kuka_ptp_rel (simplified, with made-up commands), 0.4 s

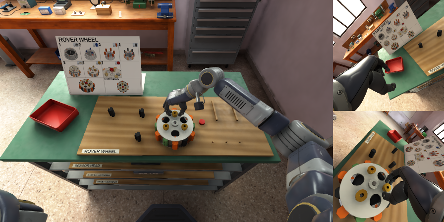R joints 30 62 -75 77 82 -68 -40, 518 -36 96, -1 -1 -100, 20 98 -1, 29, tips 15 25 124, 23 69 126, 7 69 125, -10 41 60, -21 40 54. L joints 94 69 -41 99 77 -102 -10, 357 500 303, 0 0 -100, -100 0 0, 25, tips 15 -19 125, 15 -75 126, 6 -44 75, -10 -40 66, -21 -39 59. Torso joints 603. Base. Head 0 52. Camera 108 1 637, 61 0 -79, 0 -100 0

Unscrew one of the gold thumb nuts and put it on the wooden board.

R: PTP_REL {A1 1.43, A2 -6.65, A3 -2.36, A4 15.85, A5 -38.05, A6 -1.42, A7 57.33}
R: GRIP(29.4)
R: SET_thumb({thumb_x 0.5, thumb_y -1.5, thumb_z -0.1})
R: SET_ring({ring_x 0.1, ring_y -0.9, ring_z 4.0})
R: SET_little({little_x -0.5, little_y 0.2, little_z 1.3})
L: PTP_REL {A1 -0.08, A2 0.15, A3 0.06, A4 -0.10, A5 0.06, A6 -0.05, A7 0.06}
L: GRIP(25.3)
SET_torso({t1 -0.9})
